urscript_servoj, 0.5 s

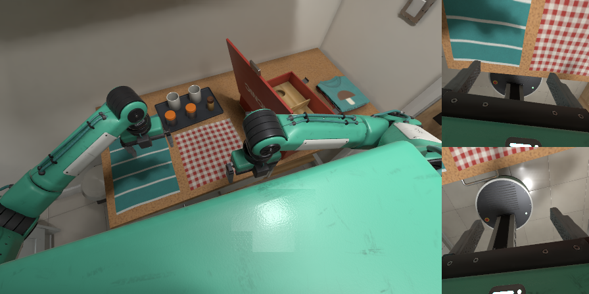R joints 37 45 -65 144 55 -108 85, 302 -166 265, 0 0 -100, 0 -100 0, 110. L joints 43 27 -59 110 51 -107 65, 490 95 226, 0 0 -100, 0 -100 0, 110. Torso joints 841. Base. Head -17 61. Camera 116 -18 814, 46 -15 -87, -30 -95 0
servoj([0.6442, 0.7826, -1.1336, 2.5177, 0.9657, -1.8858, 1.4893]) # right
rq_move(0) # right
servoj([0.7427, 0.4627, -1.0220, 1.9168, 0.8979, -1.8657, 1.1413]) # left
rq_move(0) # left
set_torso([0.841])
set_base([0.000, 0.000, 0.0000])
set_head([-0.3047, 1.0628])

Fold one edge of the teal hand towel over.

servoj([0.6444, 0.7877, -1.1306, 2.5121, 0.9689, -1.8802, 1.4820]) # right
servoj([0.7456, 0.4576, -1.0234, 1.9078, 0.8976, -1.8648, 1.1383]) # left
set_base([-0.015, 0.054, -0.0828])
